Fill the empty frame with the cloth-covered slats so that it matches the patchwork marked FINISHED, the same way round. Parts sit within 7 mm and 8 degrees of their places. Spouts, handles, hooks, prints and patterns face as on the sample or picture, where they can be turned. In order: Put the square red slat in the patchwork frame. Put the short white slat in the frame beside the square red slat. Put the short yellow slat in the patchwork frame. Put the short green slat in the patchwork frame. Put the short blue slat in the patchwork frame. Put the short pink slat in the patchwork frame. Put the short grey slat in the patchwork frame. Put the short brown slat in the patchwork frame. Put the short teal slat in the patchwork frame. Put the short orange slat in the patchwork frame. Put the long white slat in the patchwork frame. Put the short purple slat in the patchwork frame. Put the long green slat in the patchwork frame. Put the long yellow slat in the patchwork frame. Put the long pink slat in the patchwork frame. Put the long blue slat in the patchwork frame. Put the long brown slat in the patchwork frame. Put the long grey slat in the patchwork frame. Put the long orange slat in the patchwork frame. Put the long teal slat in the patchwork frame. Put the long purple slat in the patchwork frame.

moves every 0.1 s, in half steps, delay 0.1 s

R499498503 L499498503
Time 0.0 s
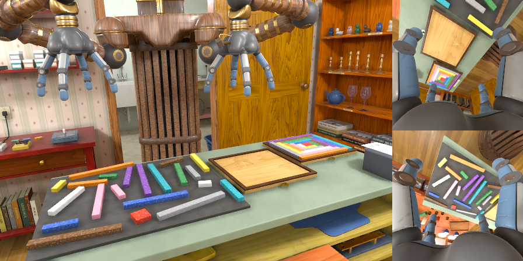C515 R405520465500600500600500507195t500390679i609500679m500609679r391500679e321465525 L533526488500600500400500494195t500610679i610500679m500390679r390500679e610464558

Ri503500499r497500499
Ri513500494r487500494
Ri523500489r477500489
Ri526500486r474500486
Ri521500486r479500486
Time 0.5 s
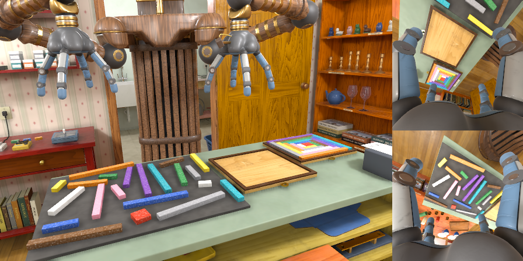C515 R405520465500600500600500507195t500390679i627500671m500609679r373500671e321465525 L533526488500600500400500494195t500610679i610500679m500390679r390500679e610464558

Ri513500490r487500490
Ri505500496r495500496
Ri505500496r495500496
Ri504500496r496500496
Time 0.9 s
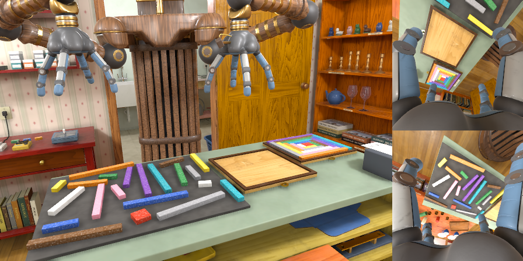C515 R405520465500600500600500507195t500390679i643500661m500609679r357500661e321465525 L533526488500600500400500494195t500610679i610500679m500390679r390500679e610464558

Rt500506500m500494500 L507498503500498500500
Rt500512500m500489500 L518498505500496500500
Rt500511500m500489500 L534500508500492500500
Rt500509500m500489500 L549500513500488500500
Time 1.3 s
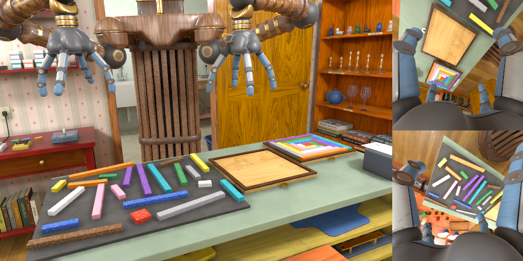C515 R405520465500600500600500507181t500400679i642500661m500600679r358500661e321465525 L536526488500600500400500491195t500610679i610500679m500390679r390500679e611464559

Rt500506500m500489500 L564498517500484500500
Rt500505500m500489500 L577498521500482500500e526502557
Rt500505500m500489500 L586498527500480500500
Rt500507500m500489500 L588498530499478498500
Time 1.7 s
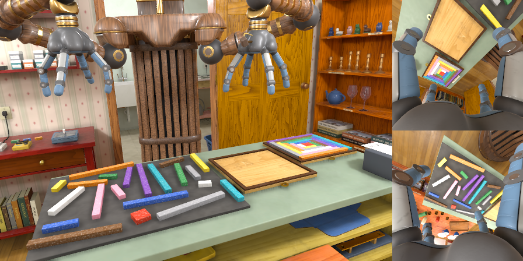C515 R405520465500600500600500507159t500408679i641500662m500587679r359500662e321465525 L551526492499600500402500479195t500610679i610500679m500390679r390500679e616465570

Rt500508500m500489500 L588498535499478498500
Rt500508500m500489500 L588500537500478500500e521506570
Rt500508500m500489500 L586500541500478500500e516502571
Rt500508500m500488500 L581498545501478497500
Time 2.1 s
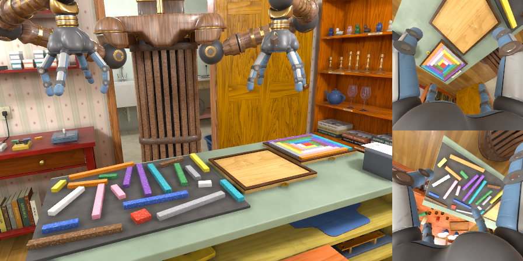C515 R405520465500600500600500507136t500418679i641500662m500573679r359500662e321465525 L570526499499600500407499463195t500610679i610500679m500390679r390500679e622467588

Rt500508500m500488500 L578498548501478497500
Rt500508500m500488500 L578498551500478500500
Rt500508500m500488500 L572498553500480500500
Rt500511500m500487500 L563498551502482499500e501500559
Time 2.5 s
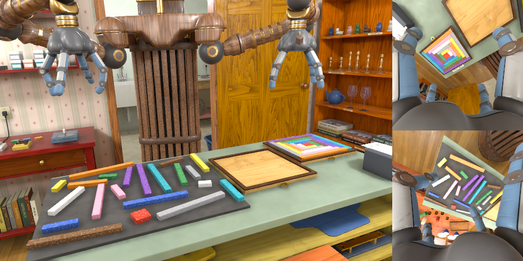C515 R405520465500600500600500507111t500429679i641500662m500559679r359500662e321465525 L588526510499600500415499448195t500610679i610500679m500390679r390500679e625469605

Rt500512500m500487500 L551498543502484499500e498494547
Rt500512500m500487500 L538498535501488497500
Rt500513500m500493500 L524498525501492497500
Rt500513499m500494499 L514498517500496500500
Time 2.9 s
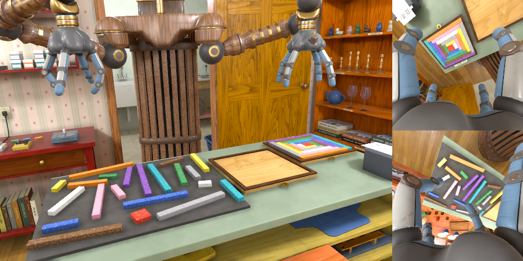C515 R405520465500600500600500506081t500443679i641500662m500544679r359500662e322465525 L599526518500600500421500439195t500610679i610500679m500390679r390500679e625469618

Rt500513499m500496499 L506498508500498500500
Rt500506500m500498500 L501498504
Rt500506498i503500497m500487496r497500497
Rt500502500i505500496m500499500r495500496
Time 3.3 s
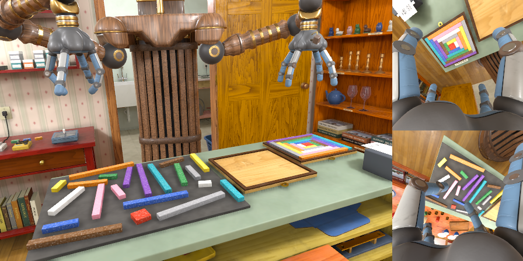C515 R406520465500600500600500507063t500457679i641500662m500539679r359500662e322465525 L601527520500600500422500438195t500610679i610500679m500390679r390500679e625469621

Rt500504501m500501501
Rt500502501
Rt500504499i502500498m500494498r498500498
R496498505t500501500i503500497m500501500r497500497 L496496505
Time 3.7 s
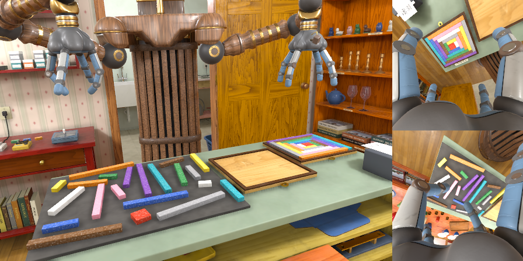C515 R405520465500600500600500507057t500461679i644500660m500537679r356500660e322465525 L601526520500600500422500438195t500610679i610500679m500390679r390500679e625469621

hold
hold
L497496502
hold
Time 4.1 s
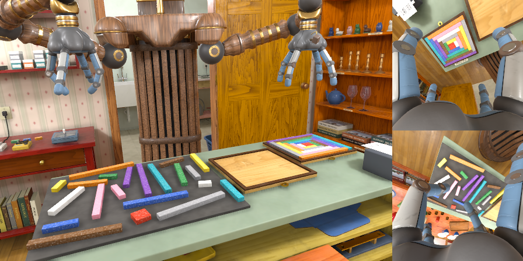C515 R405520465500600500600500507057t500462679i643500660m500538679r357500660e321465525 L600526520500600500422500438195t500610679i610500679m500390679r390500679e625469621

B500500502
B501502512
B503505528
L502500503 B505509545
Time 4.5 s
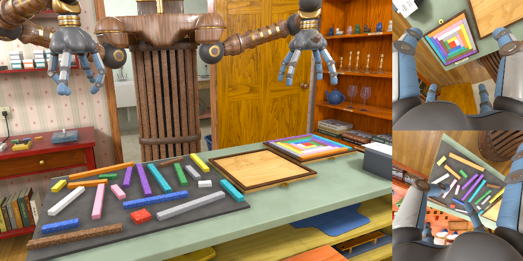C515 R409520464500600500600500509057t500462679i643500660m500538679r357500660e323465524 L603526523500600500423500436195t500610679i610500679m500390679r390500679e625469623

R504498502 B506511556
B506512560
B505511556
B504508545
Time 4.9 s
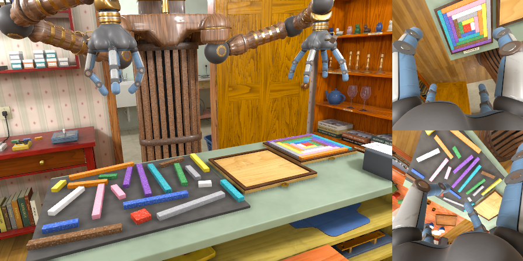C515 R443520456500600500597500526057t500462679i643500660m500538679r357500660e345465502 L624526547500600500435500424195t500610679i610500679m500390679r390500679e628469648

B502505528
hold
hold
hold
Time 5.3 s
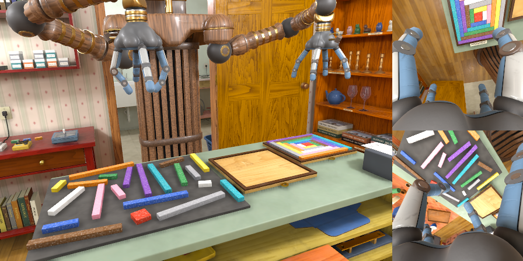C515 R456520456499600500595501532057t500462679i643500660m500538679r357500660e360465492 L631526559500600500441499420195t500610679i610500679m500390679r390500679e628469663

hold
hold
R502498503
hold
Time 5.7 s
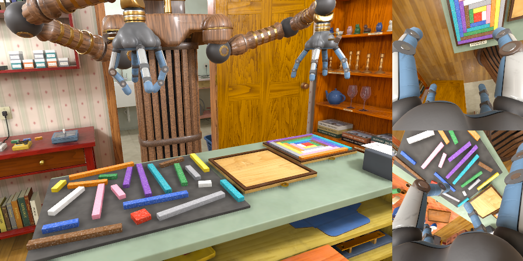C515 R456520455500600500595500532057t500462679i643500660m500538679r357500660e360465492 L631526559500600500441500420195t500610679i610500679m500390679r390500679e628469663

hold
hold
R496510493
R498520482500498500500
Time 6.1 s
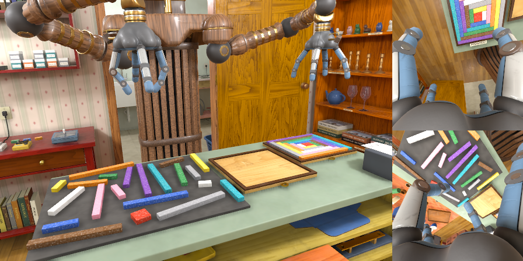C515 R456520455500600500595500532057t500462679i643500660m500538679r357500660e360465492 L631526559500600500441500420195t500610679i610500679m500390679r390500679e628469663

R499536469500494500500
R496548459500494500500
R497562449500492500500e515536483
R496572440499490498500e517540482
